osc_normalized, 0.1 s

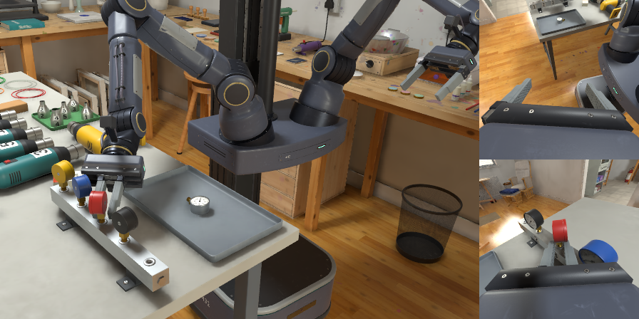R 340 -700 72, 74 -56 -37, -61 -79 0, 18. L 463 64 215, -14 -74 -66, -96 27 -11, 110. Camera 1061 -972 545, -70 56 -44, 61 79 5

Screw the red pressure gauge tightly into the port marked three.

[-0.002, -0.004, -0.001, 0.003, 0.005, -0.004, 0.83, 0.000, 0.000, 0.000, 0.000, 0.000, 0.000, -1.00]
